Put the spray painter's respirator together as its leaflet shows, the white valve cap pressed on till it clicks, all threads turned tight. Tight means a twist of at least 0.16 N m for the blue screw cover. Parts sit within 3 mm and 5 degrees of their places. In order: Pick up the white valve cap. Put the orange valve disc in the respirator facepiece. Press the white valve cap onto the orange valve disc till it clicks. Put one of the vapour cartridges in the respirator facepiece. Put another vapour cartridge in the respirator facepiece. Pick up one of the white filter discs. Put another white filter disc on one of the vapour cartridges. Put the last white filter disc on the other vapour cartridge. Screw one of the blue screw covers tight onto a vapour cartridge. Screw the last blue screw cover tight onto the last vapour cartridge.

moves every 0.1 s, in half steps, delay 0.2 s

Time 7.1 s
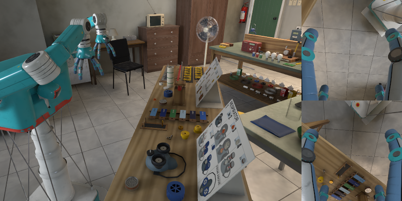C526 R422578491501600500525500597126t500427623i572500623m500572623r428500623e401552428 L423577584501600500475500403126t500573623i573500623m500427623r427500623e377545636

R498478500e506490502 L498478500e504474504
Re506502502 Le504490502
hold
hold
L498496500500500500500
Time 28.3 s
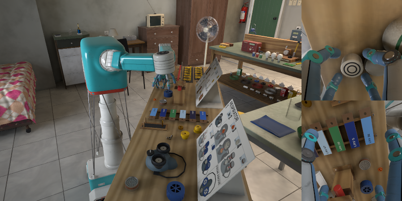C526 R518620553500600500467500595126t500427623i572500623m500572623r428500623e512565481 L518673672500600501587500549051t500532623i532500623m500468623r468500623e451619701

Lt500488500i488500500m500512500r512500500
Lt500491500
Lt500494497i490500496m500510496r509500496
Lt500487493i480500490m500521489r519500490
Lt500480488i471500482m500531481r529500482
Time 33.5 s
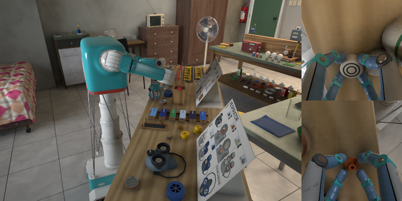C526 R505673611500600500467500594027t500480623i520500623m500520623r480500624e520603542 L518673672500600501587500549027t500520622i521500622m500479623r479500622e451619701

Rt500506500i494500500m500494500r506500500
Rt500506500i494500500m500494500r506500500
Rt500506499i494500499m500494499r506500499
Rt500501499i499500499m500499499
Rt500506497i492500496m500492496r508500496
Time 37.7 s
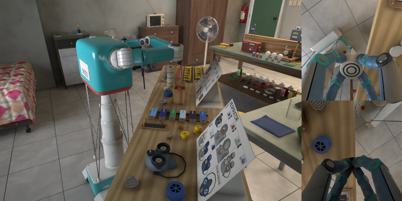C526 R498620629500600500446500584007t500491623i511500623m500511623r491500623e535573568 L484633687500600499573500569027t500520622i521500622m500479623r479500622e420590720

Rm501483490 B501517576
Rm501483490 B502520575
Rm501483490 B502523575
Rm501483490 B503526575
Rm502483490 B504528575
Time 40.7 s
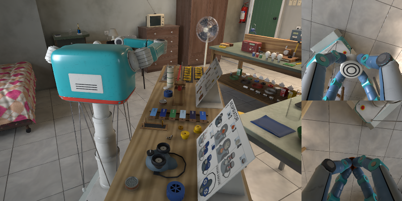C526 R444620626500600500403500522007t500491623i511500623m500511623r491500623e513573605 L394633657500600500504500600027t500520622i521500622m500479623r479500622e324590633

Rt501512493m502483490 B432531525
Rt501512493m502483490 B434530525
Rt501512493m502483490 B438529525
Rt501512493m502483490 B444528526
Rt501512493m502483490 B450527526
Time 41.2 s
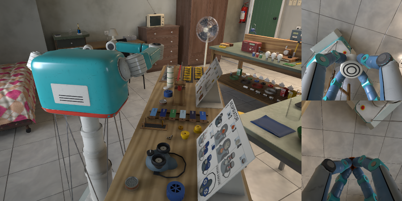C526 R435620587500600500403500522007t500491623i511500623m500511623r491500623e505573569 L385633618500600500504500600027t500520622i521500622m500479622r479500622e316590597

Rt501512493m502483490 B457527526
Rt501512493m502483490 B464526526
Rt501512493m502483490 B472526526
Rt501512493m502482490 B481526525
Rt501512493m503482490 L502498502 B490525525
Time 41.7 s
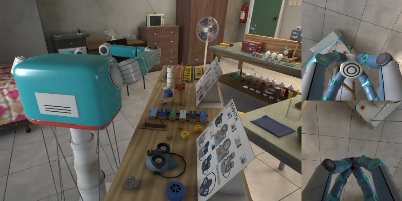C526 R430620563500600500403500522007t500491623i511500623m500511623r491500623e499573545 L379633594500600500504500600027t500520622i521500622m500479622r479500622e311590573

Rt501512493m503482490 B496525523
Rt501512493m503483490 B498526507
R502498498t501512493m503483489 B498527488
Rt501512493m503483489 B499527478
Rt501512493m503483490 L502496496 B499526472
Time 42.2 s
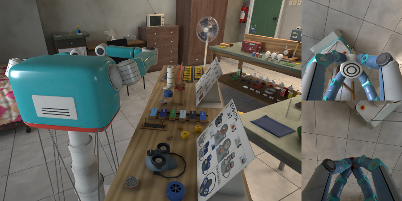C526 R426620560500600500402500519007t500491623i511500623m500511623r491500623e496573544 L375633590500600500501500600027t500520622i521500622m500479622r479500622e307590566

Rt501512493m503483490 B498526461
R504498500t501512493m503483490 B498524458
Rt501512493m503483490 B498522460
Rt501512493m503483490 B498521453
Rt501512493m503483490 B499519447
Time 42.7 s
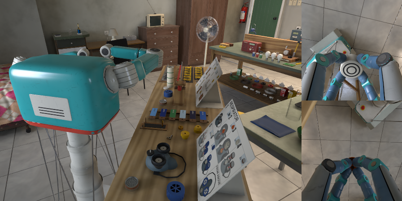C526 R435620555500600500405500530007t500491623i511500623m500511623r491500623e503573532 L388633591500600500513500599027t500520622i521500622m500479622r479500622e317590576

R502498498t501512493m503483490 B499517443
Rt501512493m503483490 L502498500 B500515435
Rt501512493m503483490 Li472501482m500530481r527501484 B500513432
Rt501512493m503483490 Li472501482r527501484 B500510426
R501498498t501512493m503483490 Li472501483r527501484 B501508426
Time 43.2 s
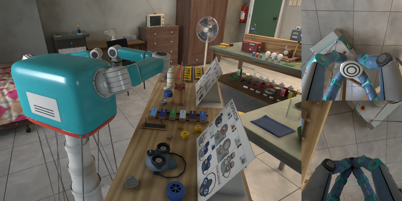C526 R448620547500600500412500548007t500491623i511500623m500511623r491500623e511573509 L408633591500600500531500595027t500520622i521500622m500479622r479500622e338590591

Rt501512493m503483490 Li472501483r527501484 B502505424
Rt501512493i483500490m503483490 L500498500i472501483r527501484 B502503419
Rt501512493m503483490 Li472501483r527501484 B502500417
Rt501512493m503483491 Li472501483r527501484 B503497419
Rt501512493m503483491 Li472501483r527501484 B503494419
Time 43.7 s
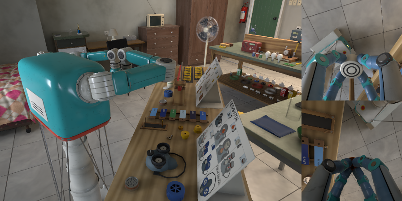C526 R465620529500600500431500572007t500491623i511500623m500511623r491500623e514573476 L441633584500600500559500581027t500520622i520500622m500479622r479500622e372590604

Rt501512493m503483490 Li472501483r527501484 B502492418
R500496497t501512493m503483490 Li472501483r527501484 B502489419
Rt501512493m503483490 Li472501483m499530481r527501484 B502486423
Rt501512493m503483490 Li472501483m499530481r527501484 B502483428
Rt501512493m503483490 Li472501483m499530481r527501484 B501480430
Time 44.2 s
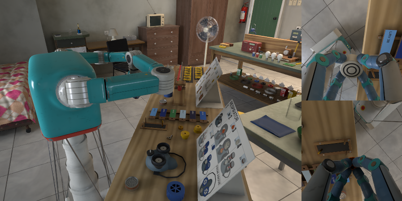C526 R479620507500600500457500590007t500491623i511500623m500511623r491500623e508573442 L473633566500600500581500558027t500520622i520500622m500479622r479500622e414590608

Rt501512493m503483490 Li472501483m499530481r527501484 B500477435
Rt501512493m503483490 Li472501483m499530481r527501484 B500475437
Rt501512493m503483490 L498498499i472501483m499530481r527502484 B501472434
Rt501512493m503483490 Li472502483m499530481r527502484 B502470435
Rt501512493m503483490 Li472502483m499530481r527502484 B503468440
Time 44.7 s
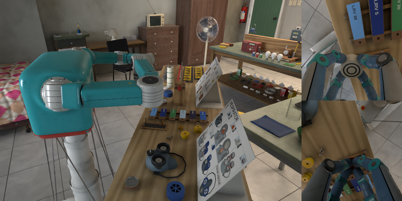C526 R484620487500600500483500598007t500491623i511500623m500511623r491500623e495573416 L494633546500600500594500535027t500520622i520500622m500479622r479500622e448590601

Rt501512493m503483490 Li472502483m499530481r527502484 B504466447
Rt501512493m503483490r514500492 Li472502483m499530481r527502484 B505464459
Rt501512493m503483490 Li472502483m499530481r527502484 B505462468
Rt501512493m503483490 Li472502483m499530481r527502484 B505460476
R498498502t501512493m503483490 Li472502483m499530481r527502484 B504459480
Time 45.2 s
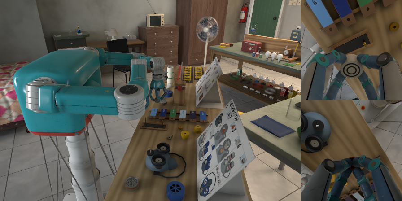C526 R485620468500600500506500600007t500491623i511500623m500511623r491500623e479573397 L508633523500600500599500512027t500520622i520500622m500479622r479500622e477590588

Rt501512493m503483490 L498496502i472502483m499530481r527502484 B503458487
R498498502t501512493m503483490 Li472502483m499530481r527502484 B503457489
Rt501512493m503483490 Li472502483m499530481r527502484 B503457488
Rt501512493m503483490 Li472502483m499530481r527502484
Rt501512493m503483490 Li472502483m499530481r527502484
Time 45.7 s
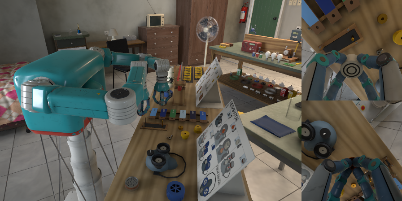C526 R485620463500600500513500599007t500491623i511500623m500511623r491500623e473573391 L513633516500600500600500505027t500520622i520500622m500479622r479500622e487590582

Rt501512493m503483490 Li472502483m499530481r527502484
Rt501512493m503483490 Li472502483m499530481r527502484
Rt501512493m503483490 Li472502483m499530481r527502484
Rt501512493m503483490 Li472502483m499530481r527502484
Rt501512493m503482490 Li472502483m499530481r527502484
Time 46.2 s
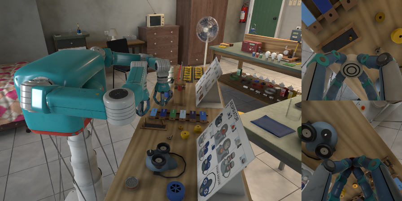C526 R486620462500600500515500599007t500491623i511500623m500511623r491500623e473573391 L513633514500600500600500503027t500520622i520500622m500479622r479500622e487590581

Rt501512493m503482490 Li472502483m499530481r527502484
Rt501512493m503483490 Li472502483m499530481r527502484
Rt501512493m503483490 Li472502483m499530481r527502484
Rt501512493m503483490 Li472502483m499530481r527502484 B500500500 E496500
Rt501512493m503483490 Li472502483m499530481r527502484 E479500
